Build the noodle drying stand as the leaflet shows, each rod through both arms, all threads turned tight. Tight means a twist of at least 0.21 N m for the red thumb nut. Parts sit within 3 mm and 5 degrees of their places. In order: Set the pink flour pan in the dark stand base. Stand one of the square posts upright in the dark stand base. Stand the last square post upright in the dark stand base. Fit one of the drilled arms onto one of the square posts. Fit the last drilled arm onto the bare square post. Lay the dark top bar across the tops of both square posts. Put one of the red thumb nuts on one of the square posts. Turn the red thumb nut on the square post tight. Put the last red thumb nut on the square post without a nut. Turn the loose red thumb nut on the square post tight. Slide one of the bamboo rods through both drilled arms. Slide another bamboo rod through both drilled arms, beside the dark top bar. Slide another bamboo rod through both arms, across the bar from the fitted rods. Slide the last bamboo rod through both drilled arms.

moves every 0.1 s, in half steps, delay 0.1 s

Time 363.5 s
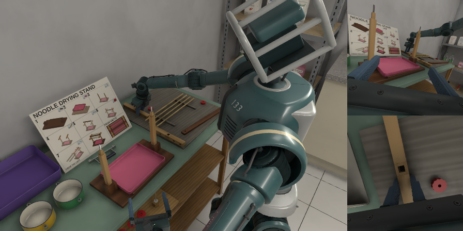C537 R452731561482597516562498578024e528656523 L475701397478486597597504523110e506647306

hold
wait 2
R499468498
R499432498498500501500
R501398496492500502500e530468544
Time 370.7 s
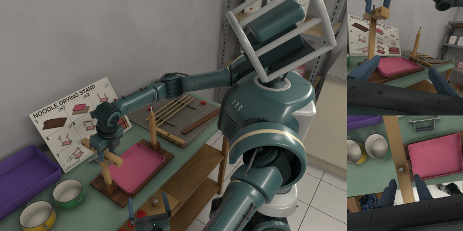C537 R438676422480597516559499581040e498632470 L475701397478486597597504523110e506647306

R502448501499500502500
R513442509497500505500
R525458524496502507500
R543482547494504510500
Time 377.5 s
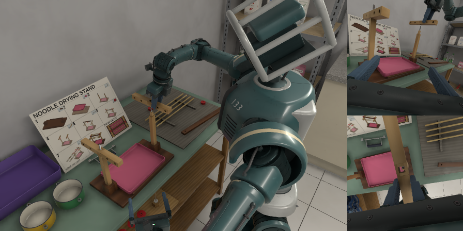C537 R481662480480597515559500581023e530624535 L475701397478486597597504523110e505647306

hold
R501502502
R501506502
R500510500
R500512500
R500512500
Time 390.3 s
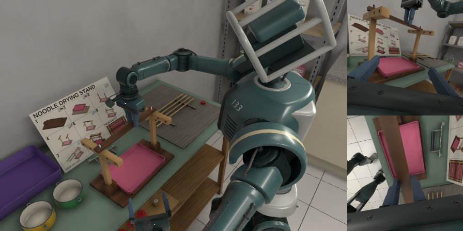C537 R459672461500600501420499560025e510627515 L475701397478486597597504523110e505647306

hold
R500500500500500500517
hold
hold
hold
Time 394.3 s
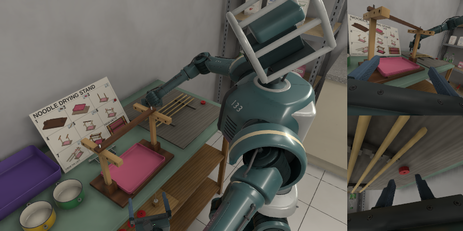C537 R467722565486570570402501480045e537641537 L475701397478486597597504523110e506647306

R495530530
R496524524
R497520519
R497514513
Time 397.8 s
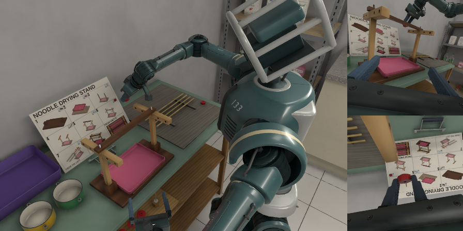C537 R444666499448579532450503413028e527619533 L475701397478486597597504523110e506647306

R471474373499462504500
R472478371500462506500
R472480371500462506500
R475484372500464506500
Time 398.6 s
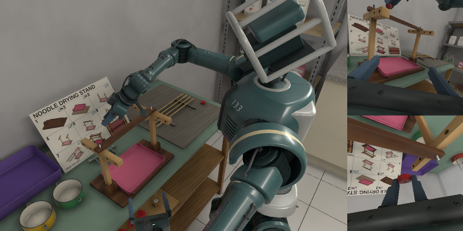C537 R434657445433574500502501400028e508615510 L475701397478486597597504523110e506647306

R488506414500476508500
R493518450500484506500
R497526480
R499520496498498501500
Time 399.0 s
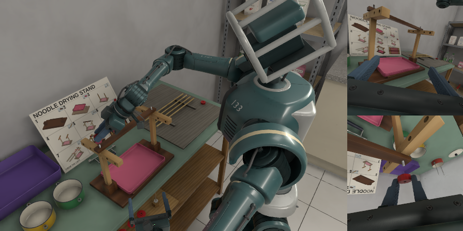C537 R431659426430571488519503402028e503618500 L475701397478486597597504523110e506647306

hold
hold
hold
R499502502
R499504502e500496500
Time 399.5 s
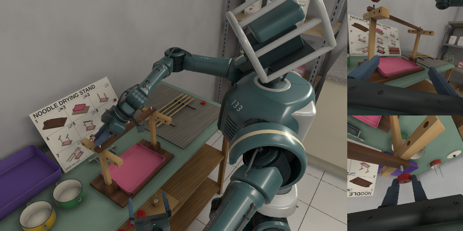C537 R431661425430570487520502402028e503619500 L475701397478486597597504523110e506647306

R499508502e500496500
R500510500
R500512500
R502512499
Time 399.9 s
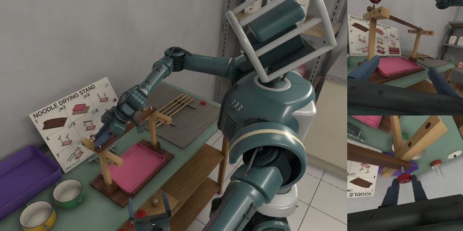C537 R431662426430570487520502402028e503619500 L475701397478486597597504523110e505647306

R500512500
R500512500
R500512500
hold
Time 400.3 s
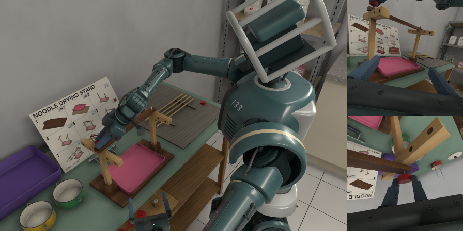C537 R431665426430570487520502402028e503620500 L475701397478486597597504523110e505647306

hold
hold
R500500500500500500512
hold
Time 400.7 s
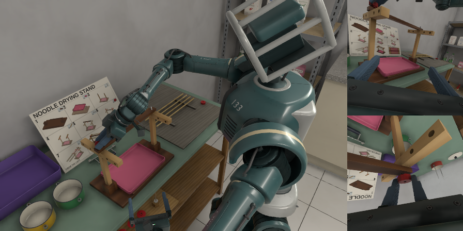C537 R431666426430570487520502402028e503621500 L475701397478486597597504523110e505647306

hold
hold
R500500500502500493500
R500502500505500478500
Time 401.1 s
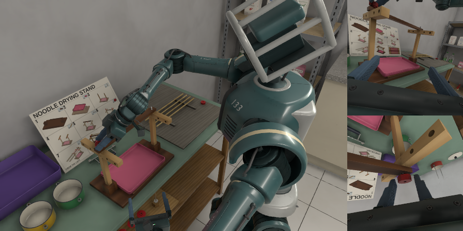C537 R431666426430571487520502402040e503621500 L475701397478486597597504523110e505647306

R500504500507500465500
R502504499508500459500
R504504499507500457500
R504502499507500457500
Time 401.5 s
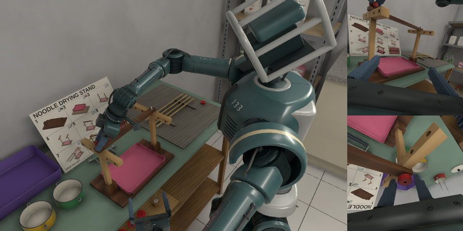C537 R431667426450586492520502402040e501618494 L475701397478486597597504523110e505647306

R504502501507500457500
R504502501508500459500
R504504501508500461500
R502504499509500463500
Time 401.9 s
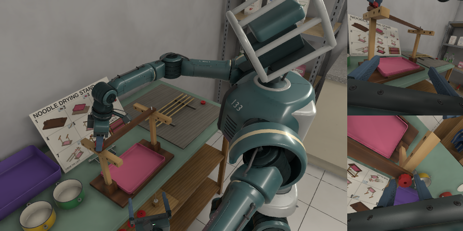C537 R432667426479598497520502402040e498617482 L475701397478486597597504523110e505647306

R500504500507500465500
R501502502504502476500
R501500502502502491500
R499500504
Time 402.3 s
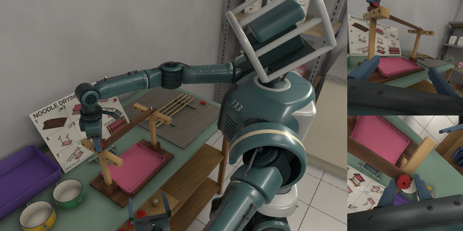C537 R433668426500600501520502402040e498617463 L475701397478486597597504523110e505647306

hold
hold
hold
R500500500500548500460
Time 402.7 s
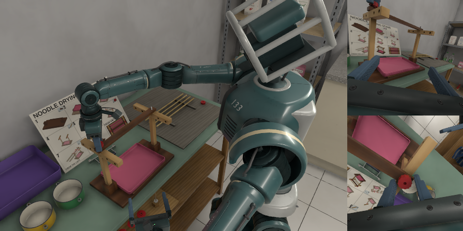C537 R432668426499600502520502402040e498617463 L475701397478486597597504523110e505647306

R500500500500594500500
R500500500500616500500
R500500500500618500500
R500500500500620500500e502494499
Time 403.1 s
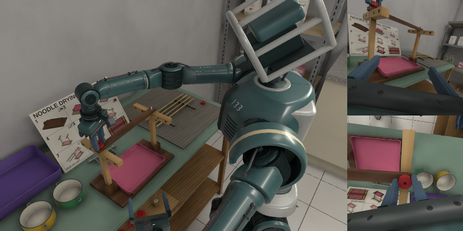C537 R432668426499600502457501410029e498617463 L475701397478486597597504523110e505647306

R500502500500620500500
R500500500500618500500
R500502500500618500500
R498502501500618500500
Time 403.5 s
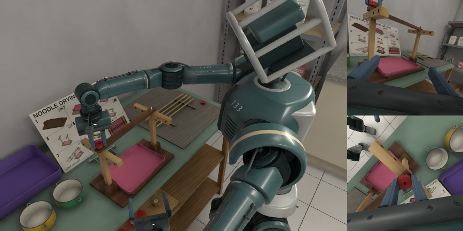C537 R432668426499600502404500473029e498617462 L475701397478486597597504523110e506647306

R500502500498620501500
R500502500498620501500e497496505
R500502500498620501500
R498502501500618500500
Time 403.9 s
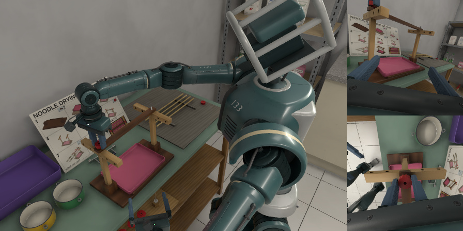C537 R432668426499600502416498555029e498617463 L475701397478486597597504523110e506647306

R500502500500618500500
R500502500498618501500
R500502500498620501500
R500502500498620501500e499496504
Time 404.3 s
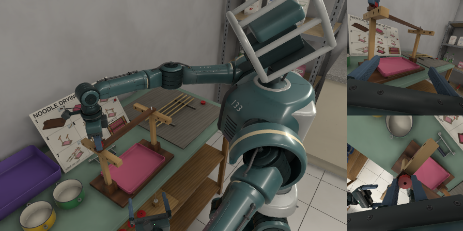C537 R432668427499600502486498599029e498617463 L475701397478486597597504523110e506647306

R499502498498618501500
R500502500498618501500
R499502498498620501500
R499502498498620501500
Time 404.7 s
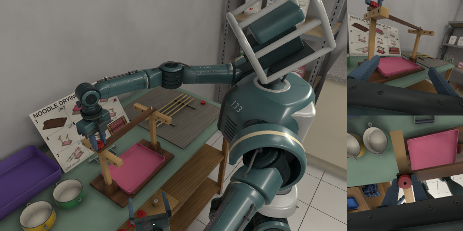C537 R433668427499600502565499576029e498617464 L475701397478486597597504523110e506648306

R499502498498618501500e499496502
R499502498498618501500
R498502499498618501500
R498502501498620501500
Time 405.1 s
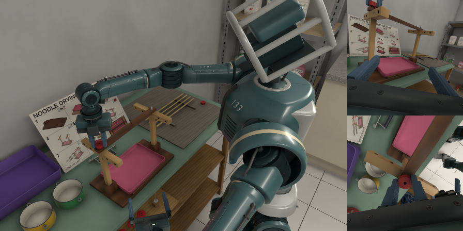C537 R433668426499600502600501501029e498617464 L475701397478486597597504523110e506647306

R499502498500612500500
R499502498500572500500
hold
hold
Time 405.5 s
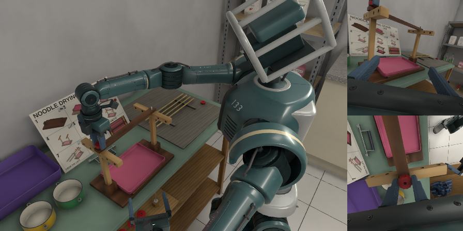C537 R433668426499600502581502441029e498617463 L475701397478486597597504523110e506647306

R500502500500500500500
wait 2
R498500501500450500510
R498500501500400500508e500496506
R500500500498376501500 Le500500500
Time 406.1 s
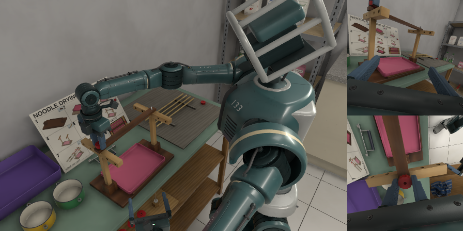C537 R433668426499600502587502450029e498618463 L475701397478486597597504523110e506647306

R501500502498376501500e499496504
R501502502500376500500
R496494501501378502500
R501500502500376500500
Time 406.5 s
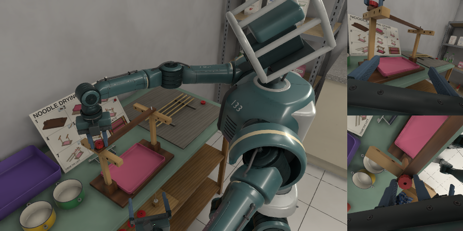C537 R432668426499600501593501536037e498617464 L475701397478486597597504523110e506647306

R500500500500376500500
R500502500500376500500
R500500500500376500500e501494496
R500500500500376500500
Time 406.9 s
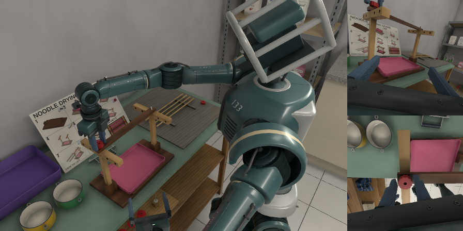C537 R432668427499600501531500595037e498618463 L475701397478486597597504523110e506647306

R498498499501376502500
R499500498500376500500
R500500500502376499500
R500500500500376500500
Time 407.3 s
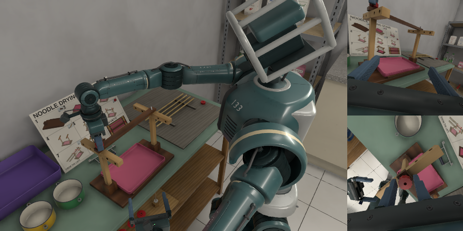C537 R432668426500600501445499584037e498617462 L475701397478486597597504523110e506647306

R500500500500376500500e502492501
R500500500500376500500
R498500501501376502500
R499500498500376500500
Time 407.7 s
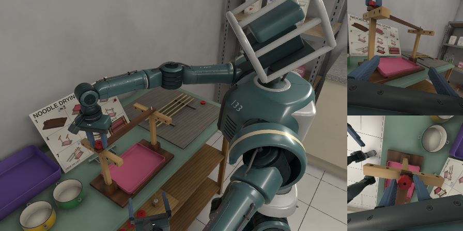C537 R432668427500600502401499510037e498616462 L475701397478486597597504523110e506647306

R500500500500376500500
R502500499500376500500
R500500500500376500500
R500500500500378500500e501494502
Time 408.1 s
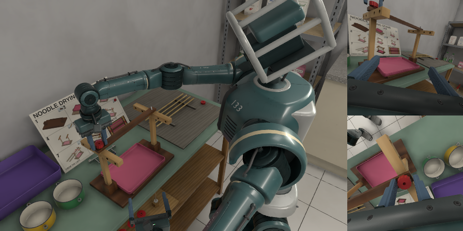C537 R432668426499600502430501429037e498617462 L475701397478486597597504523110e506647306

R500500500500394500463
R501498502501474502500
R500500500500564500500
R500500500500614500500
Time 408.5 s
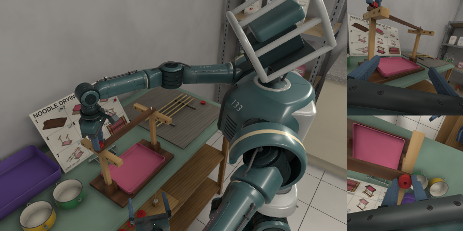C537 R432668426499600502484502401028e498617463 L475701397478486597597504523110e506647306

R499500498500624500500
R498500501500624500500
R500500500500624500500e501496496
R500500500500624500500
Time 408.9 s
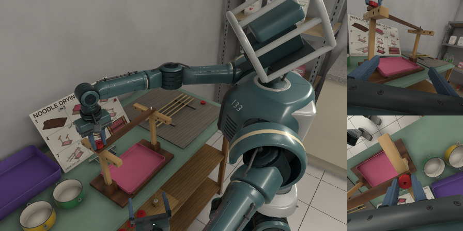C537 R432668426499600502415501447028e498617462 L475701397478486597597504523110e506647306

R500500500500624500500
R500500500500624500500
R500500500500624500500
R500500500500624500500e501496502
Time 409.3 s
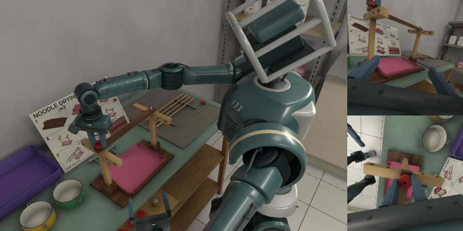C537 R432668426500600502405499532027e498617462 L475701397478486597597504523110e506647306

R500500500498624501500
R500500500498624501500
R500500500500624500500
R500500500500624500500e501498502
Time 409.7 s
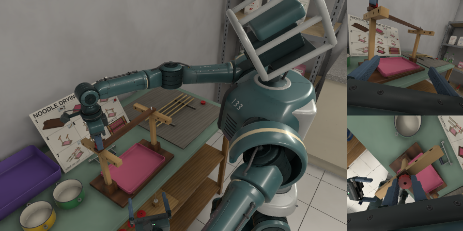C537 R432668427500600501465499594027e498617463 L475701397478486597597504523110e505647306

R500500500500624500500
R501500502498624501500
R500500500498624501500
R500500500500624500500e501496504
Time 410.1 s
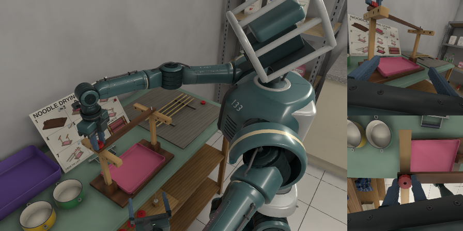C537 R432668427499600501551499586027e498617463 L475701397478486597597504523110e506647306

R499500498500624500500
R499500498500622500500
R499502498498624501500
R499500498499624502500e497498505
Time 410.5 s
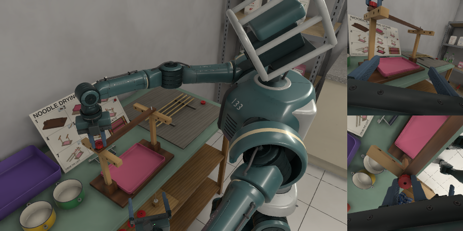C537 R432668427499600502599500515027e498617463 L475701397478486597597504523110e505647306

R499500498500616500500
R500500500500574500500
R500500500500530500500
hold
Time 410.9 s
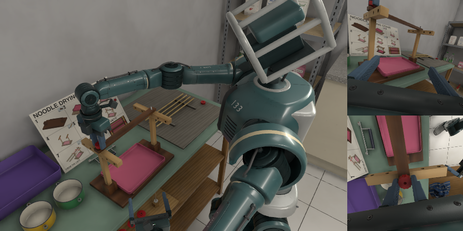C537 R432668426499600502582502443027e498617463 L475701397478486597597504523110e506647306

hold
R499500498501450502510
R499500498501400502500
R500500500500378500500
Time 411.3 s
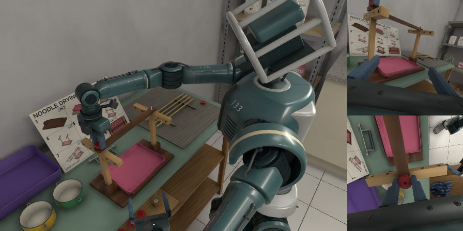C537 R433668426499600502587502451027e498617464 L475701397478486597597504523110e506647306

R501502502500376500500e499496504
R500500500500376500500
R499498502500376500500
R500500500500376500500
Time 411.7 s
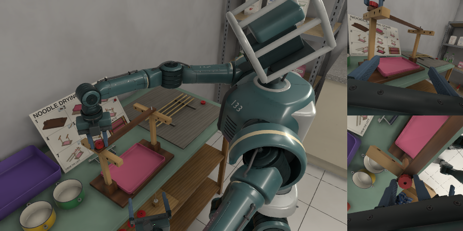C537 R433668426498600501593501537037e498617464 L475701397478486597597504523110e506647306

R500502500500376500500
R500500500500376500500e498498494
R500500500502376499500
R500500500500376500500
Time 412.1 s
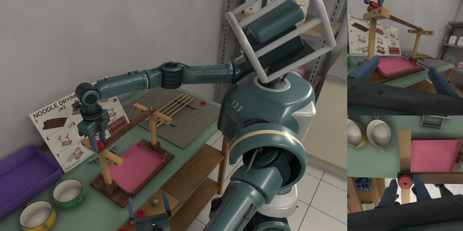C537 R433668426499600501530500595037e498618464 L475701397478486597597504523110e506647306

R500502500500376500500
R498500501500376500500e503494495
R499500498500376500500
R499498498500376500500
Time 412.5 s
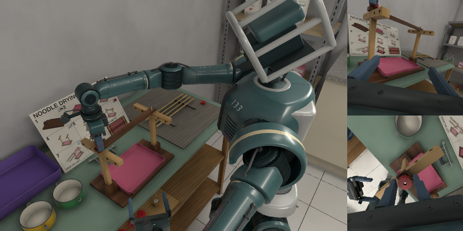C537 R432668426500600501445499583037e498617463 L475701397478486597597504523110e506647306

R500500500500376500500
R500500500501376502500
R500500500501376502500
R500500500500376500500e502496501
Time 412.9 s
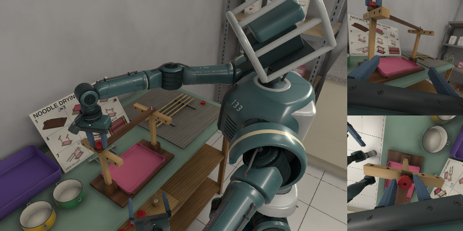C537 R432668426500600501400500509037e498617462 L475701397478486597597504523110e506647306

R500500500500376500500
R500500500500376500500
R500500500500378500500
R500500500501378502500
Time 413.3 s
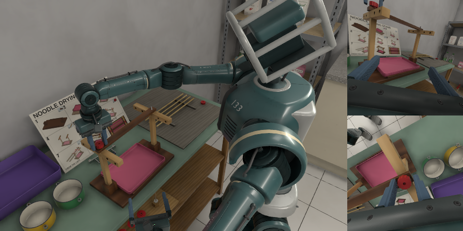C537 R432668426499600502430501428037e498617463 L475701397478486597597504523110e506647306

R500500500501392502463
R500500500500474500500e500494500
R499500498500564500500
R499500498500614500500
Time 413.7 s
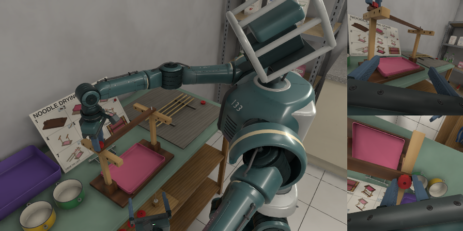C537 R433668426499600502485502401030e498617463 L475701397478486597597504523110e506647306

R500500500500624500500
R500500500500624500500
R500500500500624500500e501496496
R500500500500624500500
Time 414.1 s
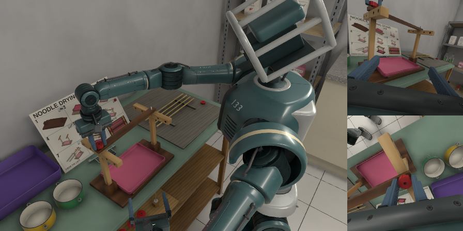C537 R432668426499600502416500446029e498618462 L475701397478486597597504523110e505647306

R500500500498624501500
R500500500498624501500
R500500500498624499500
R500500500498624499500e497496497
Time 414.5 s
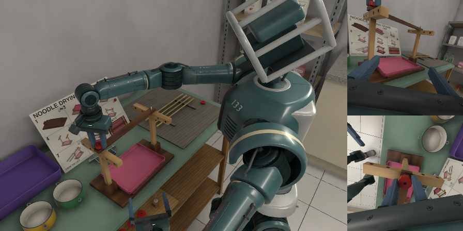C537 R432668426499600502405499531029e498617463 L475701397478486597597504523110e506647306

R500500500500624500500
R500500500500624500500
R502500499498624501500
R502500499498624501500
